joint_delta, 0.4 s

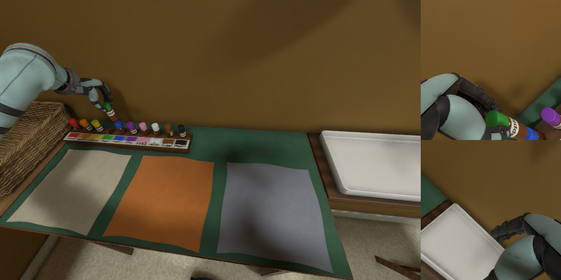R joints -5 96 52 125 -120 101 -172, 423 -368 258, 0 0 -100, 100 0 0, 81, tips 13 -10 103, 18 89 104, 3 90 105. L joints 39 77 -1 100 93 -93 53, 571 441 153, 3 0 -100, -100 -9 -3, 14, tips 14 -24 104, 17 -52 105, 3 -51 105. Torso joints 144. Base. Head 12 34. Camera 214 18 469, 63 17 -76, 19 -98 -5

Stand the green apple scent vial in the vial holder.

R500500500500500500500500 L430471540434459576381486t500484495i500509497m501506498 B500500500
